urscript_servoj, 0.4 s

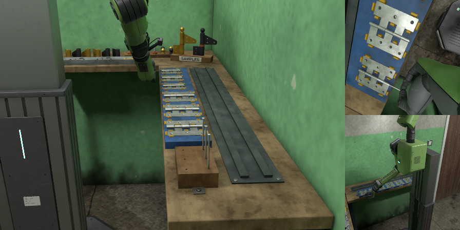R joints -25 24 90 -31 -150, 354 -386 19, 92 -26 -28, -29 0 -96, 0, tips 17 39 106, 19 52 108, 6 45 63, -10 43 56. Torso joints 920. Base. Camera -1099 -339 406, 93 -8 -37, -9 -100 0
servoj([-0.4420, 0.4180, 1.5663, -0.5491, -2.6213])
rq_move(255)
set_thumb([0.017, 0.039, 0.106])
set_index([0.019, 0.052, 0.108])
set_middle([0.006, 0.045, 0.063])
set_ring([-0.010, 0.043, 0.056])
set_torso([0.920])
set_base([0.000, 0.000, 0.0000])

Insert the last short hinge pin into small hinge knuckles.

servoj([-0.4442, 0.4269, 1.5537, -0.5236, -2.6109])
set_thumb([0.017, 0.044, 0.104])
set_index([0.020, 0.048, 0.106])
set_middle([0.006, 0.044, 0.063])
set_base([0.000, 0.000, -0.0002])
